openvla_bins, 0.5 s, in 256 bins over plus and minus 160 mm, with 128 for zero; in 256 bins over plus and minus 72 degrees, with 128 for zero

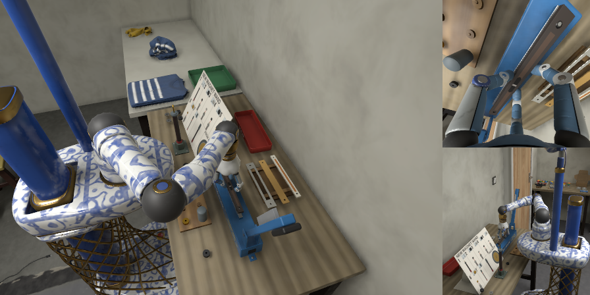R 27 138 986, 4 74 67, 95 -22 20, 40, tips 0 -13 146, 30 19 148, -30 19 148. Base. Camera 1642, -2 -72 -69

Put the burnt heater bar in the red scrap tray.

128 118 119 128 128 128 45 128 128 128 128 128 128 128 128 128 128 128 128
